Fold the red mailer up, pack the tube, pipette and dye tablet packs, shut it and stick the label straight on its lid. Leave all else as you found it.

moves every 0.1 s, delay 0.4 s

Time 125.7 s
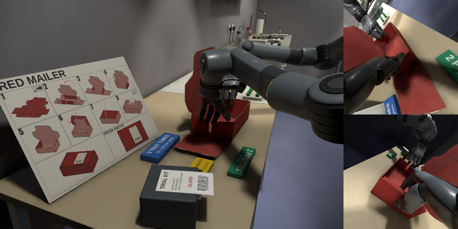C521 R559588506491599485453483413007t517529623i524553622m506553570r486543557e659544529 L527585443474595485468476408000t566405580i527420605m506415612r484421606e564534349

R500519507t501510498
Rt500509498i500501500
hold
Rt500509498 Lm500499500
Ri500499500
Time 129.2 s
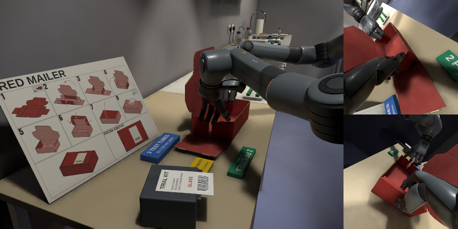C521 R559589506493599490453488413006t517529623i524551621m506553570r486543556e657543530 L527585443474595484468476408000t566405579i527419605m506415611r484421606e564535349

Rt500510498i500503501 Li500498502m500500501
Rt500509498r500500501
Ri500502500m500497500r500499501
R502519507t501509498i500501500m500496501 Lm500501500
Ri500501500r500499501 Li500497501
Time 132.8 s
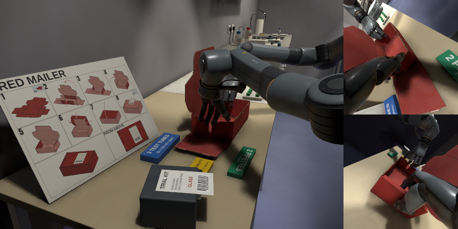C521 R558590506490599486455483412011t517526624i524556623m506552569r486544556e658544529 L527585443474595484468476408000t566405579i527420605m506415611r484421606e564535349

Rt500510498i500499500
Ri500499500r500499502
Ri500499499m500496501
Rr500498502 Lt502501501
hold
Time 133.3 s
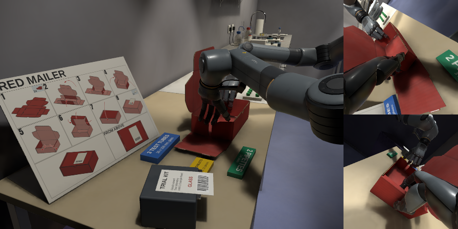C521 R558590506490598485454482413014t517525624i525559624m506551569r486544556e658544529 L527585443474595484468476408000t566405579i527419605m506415611r484421606e564535350

R503519507497501497500t501517497i499493498r500498503
R502519506498501496500t502527492i498483493 Li500497501
R502519506499501496500t504537486i498474487r500499502
R502519506500502496500m500497500r500499501
R502517506501502494500i499485491
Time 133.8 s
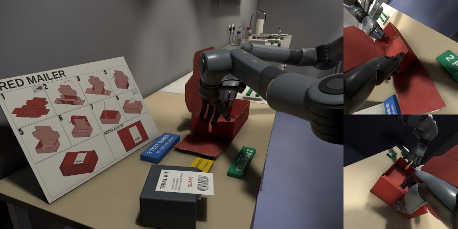C521 R558590506490598486454483413013t517525624i525559623m506551569r486543556e658544529 L527585443474595484468476408000t566404580i527419605m506416611r484421606e564535350

R502514505504501493500i499487492m500498499r500499500
R501511504507501492500 Lt503502500
R501508503508502492500 Lm500499501
R501507503504501494500m500498499r500500501 Li500497500
R501509504495500500500 Lm500498501
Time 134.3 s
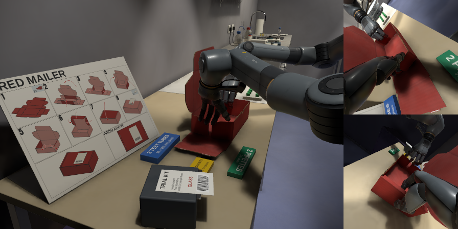C521 R558590506496600496453495412004t517529624i524548620m506551569r486543556e656542530 L527585444474595484468476408000t566405580i527419605m506416611r484421606e564535350

R502512505488500504500t504530487i498483490 Lm500497501
R502514505486500505500t504531486i499484491 Li500498501
R502517506487501504500e509508497 L500509500m500497501
hold
R503518507t504535486i499487493 L500509501
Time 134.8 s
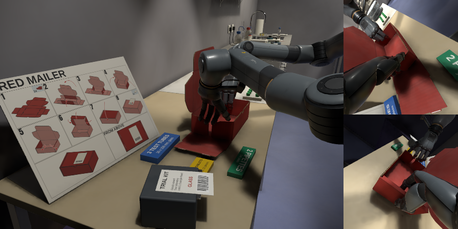C521 R558590506499600499453499412003t516530623i524549619m506550569r486543556e655542530 L527585444474595485468477408000t567405579i527418604m506417611r484421606e564535349

Rm500498499 Lt502502501i500498501
Ri499487492
R503518506494502499500t503529489i499492495
R503518507492502500500t502522493i500498499 Li500498501
R503518507490502501500t501518495i500501501
R503519507490502501500t501516496i500504502m500498499 Lm500499501
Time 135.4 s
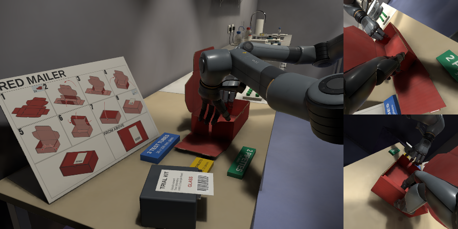C521 R558590506494600493454491412005t517528624i524548619m506551569r486544556e657542530 L527585443474595484468476408000t567405579i527419605m506415611r484421606e564535349

R503519507491502500500t501514497i500504502
Rt501513497i500503501 Lm500500501
R503520507494502499500t501512497i500502500
Rt501512498i500501500
Rt500511498i500501500
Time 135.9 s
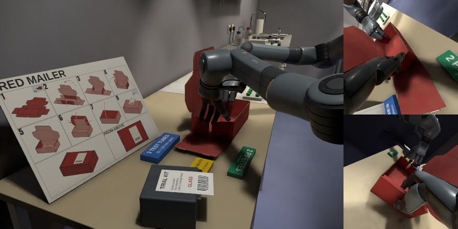C521 R558590506491599487454484413010t517525624i524554622m506551570r486544557e658543530 L527585443474595484468476408000t567405579i527419605m506414611r484421606e564535349

Rm500497500r500499501
R503519507 Lt501501501m499500500
Rt500511498i500499500r500498502
Rm500497501
Rt501517496i499493498m500496501r500498503
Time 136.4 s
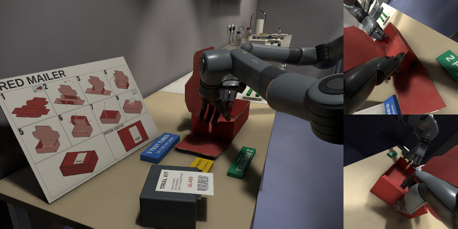C521 R558590506490598486454483413014t517524624i525559623m506551569r486544556e658543530 L527585443474595484468476408000t567405579i527419605m506415611r484421606e564535349

R503519507498502497500t503528492i499483493
R503519506500501496500t504538486i498474487m500497501r500499502 Lt501501500
R503519506500501495500m500498500r500499501
R502518506501502494500i499485491m500498499r500499500 Lm500500499
R502515505504502493500i499487492
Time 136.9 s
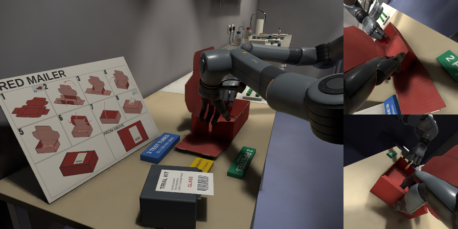C521 R558590506490599487454484413011t517525624i524556623m506551570r486543557e658543530 L527585443474595484468476408000t567405580i527419605m506415611r484421606e564535350

R502511504506502492500 Lm500499500
R501508503507501491500m500498499
R501507503504501494500 Lt501500501
R501509504495501500500t504531487i498483490m500499499r500500501
R502512504488500504500 L500509499t501500500
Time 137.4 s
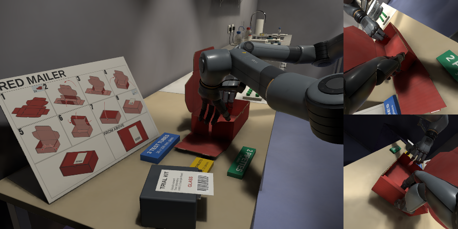C521 R558590506498600500452500412003t517530624i524549620m506550569r486543556e655541531 L527585444474595484468476408000t567406579i527419605m506416610r484421606e564535350

R502515505486500506500 Lt499500500m500498501
R502517506487501505500t504533486i499485492 Lt498499500m500498502
Lt502501500
R503518506 L500509501t502501500
Rm500498499 L500509502
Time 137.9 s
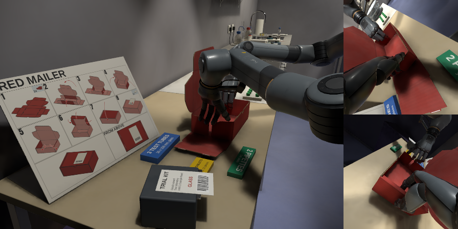C521 R558590506496600496453494412004t517528624i524548619m506550569r486544556e656542530 L527585444474595485468476408000t566404579i527419605m506415610r484421606e564535349

Lt502502500
R503516506493502499500t502520494i500492496m500499499
R503511506491502500500t500502500i500499500m500500499r500500501 Lt503502500m499500500
R503506506490502501500t500499500i500501500m500500499r500500501
R503502507490502502500t500499500i500502500m500500499r500500499
R502499506491501503500t500502499i500500499m500499500r500500499 Li500498501
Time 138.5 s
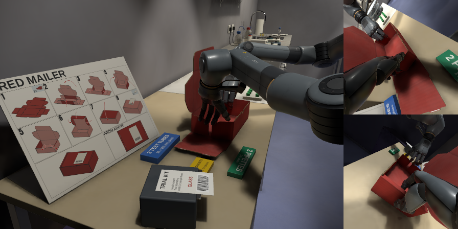C521 R558590506493600493454490412005t517528624i524548620m506551570r486544557e657542530 L527585443474595485468476408000t566404579i527419605m506415611r484421606e564535349

R500497504492501502500t501502499i500499499r500499500 Lt503502501
R499494503493501502500t501497499i501505500m500498500r500499502
R499491502495501502500i501513502m500496502r500499505 L500508496
R499489502t500500499i501515503m500494504r500499505 L500508497t503503502
R499486502498500501500i502515503m500494503r500499505
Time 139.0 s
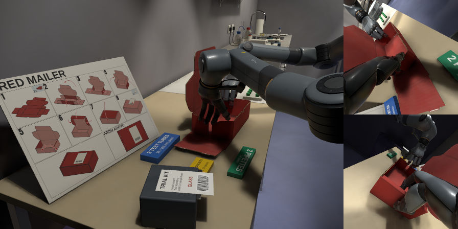C521 R559589507490598482453479414012t516523624i524552621m506551570r486544556e659544530 L527585445474595484468476408000t566404579i527419605m506416611r484421606e564535350

R498479498501500499500t499499500i501514501m500496502r500499504
R498467492506502496500t500499500i501511500r500498504e499482510
R498466490508503495500i500502500 Lt503502501i500499500
R499481494505502497500t500502500i499497500r500499502 L501508498
Rt500501500
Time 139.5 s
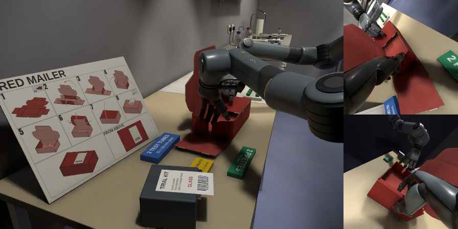C521 R559583508488597477453474416021t517521623i526571625m506545575r487542563e660542531 L527585444475595484468476408000t566405579i527419605m506416611r484421606e564535350

R500501502i499496500 Lt501500500m500497501
R500501502t501507499i500495499m500500499 L502507501t500500499i500498501
Rt502516497i499486497m500500497r500500497 Lt501500499
Rt502525494i498480494 Lt499499499
Rt502518495i499485496m500500497r500500497 Lt498499500i500497501
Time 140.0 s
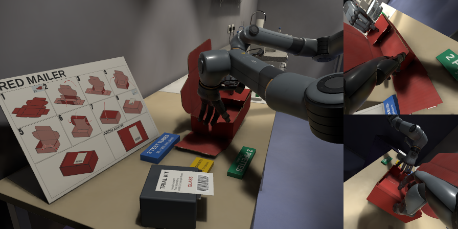C521 R559572505493599486450484415024t516519623i526575625m506544575r487540567e659537534 L527585443474595484468476408000t569407580i527420604m506417611r484421606e564534349

Rt500511498i499493499m500500497r500500497 Lt498499500m500496501
Rt500504500i500500501m500500497r500500497
Rt499501501i500502502m500500497r500500497
Rt499500501i500504502m500500497r500500497 Li500496501
Rt499501500i500502501m500500497
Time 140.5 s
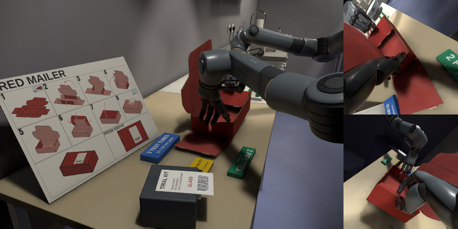C521 R559572505493599485450484415002t518533621i525560621m506544572r487540563e660537534 L527585444474595484468476409000t568406580i527420604m506416611r484421606e564534349

Rt500502500m500501498r500501499 Li500496502
Rt500502500i500501500m500501500r500501501
Rt500501500m500500502r500500502
Rt500501500i500502501m500499503r500500503
Rt500501500m500499504r500500503 Li500497501
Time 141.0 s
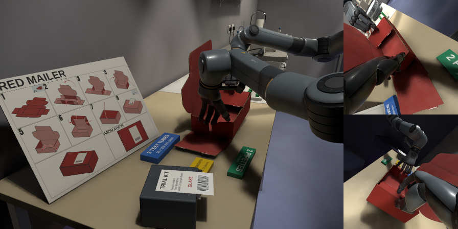C521 R559572505493599485450484415006t517530623i525563624m506544567r487541559e660537534 L527585444474595484467476409000t567405580i527419604m506415611r484421606e564534349

Rr500500503
Rt500501500i500501500m500500503
Rr500499502
Rt500497500i500502500m500500504r500499503
Rt500491500i501507501
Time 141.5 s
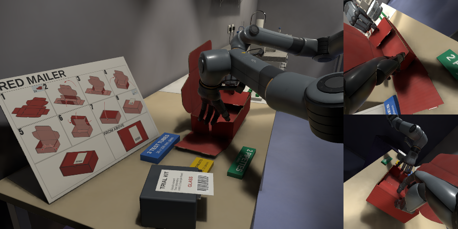C521 R559572505493599485450484415009t517529624i525565625m506543570r487541562e660537534 L527585444474595484468476408000t567405580i527419605m506415611r484421606e564534349

Rt500490499 Li500497500
R499501501t500492499i500504500
Rt500495499
Rt500498500 Li500498501
Rt500501500
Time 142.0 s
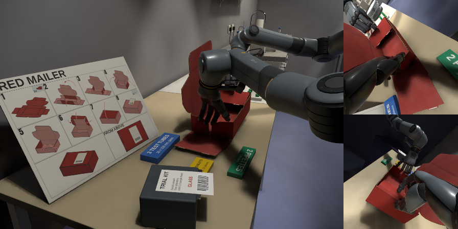C521 R559572505493599485450484415017t517522624i526570625m506543575r487540566e660537534 L527585444474595484468476408000t567405580i527419605m506415611r484421606e564534349

Rt500503500 Lm500498501
Rt500504500 Li500498501
R499501503t500498500i500507500 L501508500i500498501
R501501507499499500500t500496500 L501508502i500498501
R502501510498499501500 L501508504497501500500
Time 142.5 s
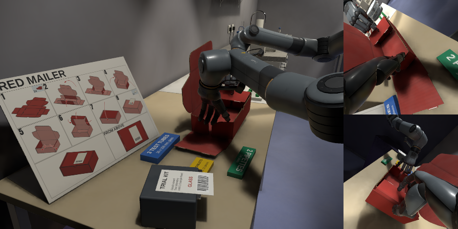C521 R559572505493599485450484415026t517515623i526572625m506543575r487540566e660537534 L527585444474595484467476408000t567405580i527419604m506415611r484421606e564534349

R502501511498498501500t501491500i501508500 L501508505
R502504510497498502500t500496500i500504500 L500508505
R501511507493499504500t500497500i500504500 L499509505
R500517505490500505500 L499509504
R500519505489501505500 L498510504496500501500
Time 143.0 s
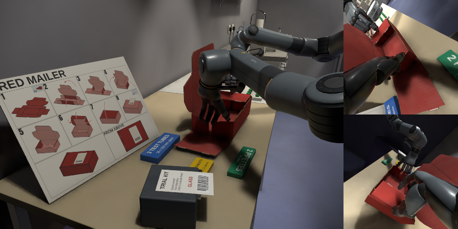C521 R560572508492598484451482415032t517513623i526578625m506543575r487540566e660537534 L528585445474595485466477409000t566405579i527419605m506416611r484421606e564535351

R500518505489501505500 L498510504
R500515504491500504500 Lm500498502
R498514500494499503500t500504501 L496510499
R495511497t500507501
Rt500508501 L496511496
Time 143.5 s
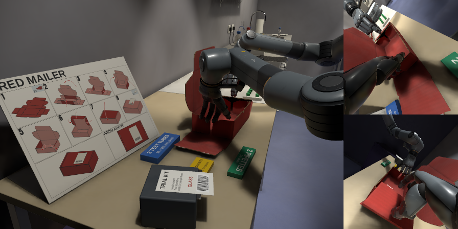C521 R562577510484594470454465418040t517507623i527583625m506543575r487540566e664543531 L528585448473595485465476409000t567405580i527419605m506415610r484421606e563535353

R496503496t500510500 Li500499501
R497503497t500512500 Lm500500501
Rt501513500
Rt501513500 Lm500501501
R497499498499500500500t501511500i500502500 Li500499501
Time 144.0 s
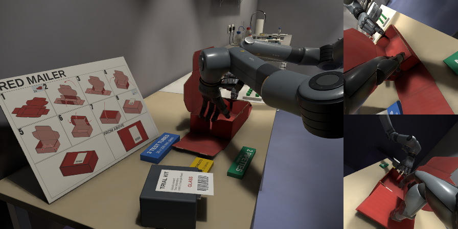C521 R562581512481591464455459420044t516502623i527583625m506543575r487540566e664544530 L528585449473595486465476409000t567405580i527418605m506414611r484421606e563535353

R498491501501500499500 L497511496
R499483504503500498500t501506500i500503500 L497511495i500500501
R501478508505500497500t500498500 L497510495
R504485512500500499500t500491500i501504500 L497510497
R506498517491500505500t499490500 L497510497m500500501
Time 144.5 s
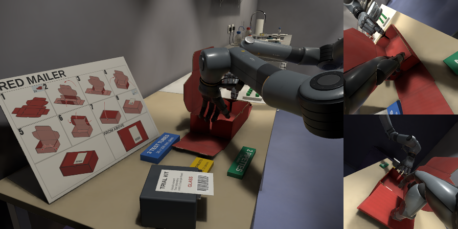C521 R562580511481592464455460420036t517511623i527584625m506543575r487540566e664544530 L528585449473595485466476409000t567405580i527419605m506415611r484421606e563535353

R508510519484500508500t500492500 L496510497
R507516517483500509500t500495500i500502500 L497510498
R503515510486500508500i500501500 L497510498497499500500i500498501
R499513504490500505500
R497509501494500502500 Lm500498501
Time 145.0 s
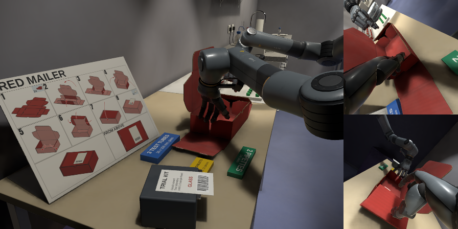C521 R564573517479590461456455422044t517506623i527589625m506543575r487540566e666543531 L527585447473595485465476409000t567405580i527420605m506416611r484421606e563535352

Li500498500
R498502500
hold
Lm500498501
hold
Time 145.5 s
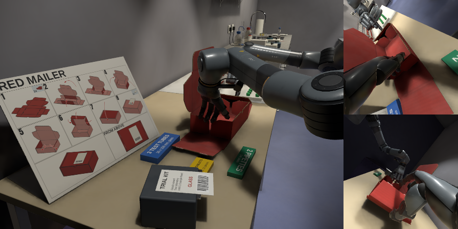C521 R566578520470577444462437433048t517502623i528590625m506543575r487540566e665548527 L527585448473595486465477409000t567405580i527419605m506416611r484421606e563535352

R497503500499500501500t500502500i500499500
R495505497495500502500t500507500i499493500m500500498r500500499e497503498 Li500499501
R493507494493500503500t500504500i500496500m500501500r500500501e494505496
R491506492494500503500t500509500i499492500m500500499r500500499
R490504489t500501500i500499500m500500501r500500501 L497510498
R489503486t500503500i500496500
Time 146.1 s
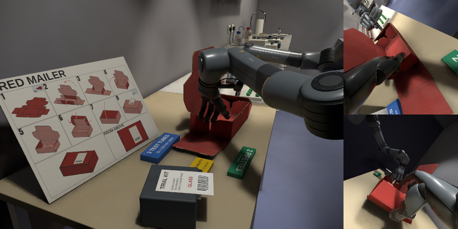C521 R566578519469576443462435434047t517503623i527589625m506543575r487540566e664549527 L527585448473595486465477409000t567405580i527419604m506415611r484421606e563535352

R490503486501500499500t500504500i500496500m500500499r500500499
R490502487503500498500t500507500i499492499m500500497r500500498
R491503488506500497500t500509500i499492499r500500497
R492504489508500496500t500510499i499491499m500500497r500500497
R492504491509500494500t501510499i500492499m500500497r500500497
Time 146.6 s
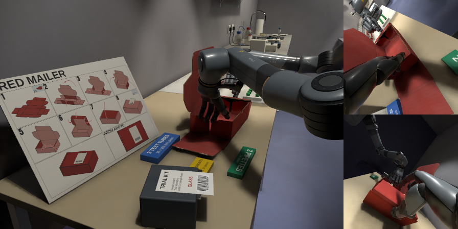C521 R562580513467571438465430438037t517509623i527582625m506544575r487540567e662551525 L527585448473595486465477409000t567405580i527419604m506415611r484421606e563535352

R493504492511500493500t500499500i500504501m500500503r500500503
R493505492513500493500t500497501i500505501 Li500499502
R494506494514500492500t500496501
R495506496514500492500t501503500i500497500e497487509 Lm500499502
R497507497514500492500t500508499i499492499m500500499r500500498 Li500499501
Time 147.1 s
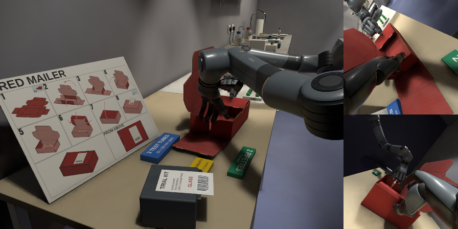C521 R559582508473581449460442429020t517520623i526569624m506544570r487540562e661549526 L527585448473595486465477409000t567405580i527419604m506415611r484421606e563535352

R497507499514500493500m500500497
R497507499513500493500t501508499i500494499r500500497
R497506500510500494500t501507499i500496499r500501498
R498505501506500496500t501507499i500495499m500500499 Li500498500
R499505502504500497500t501507499i500494499m500500499 Lm500500501
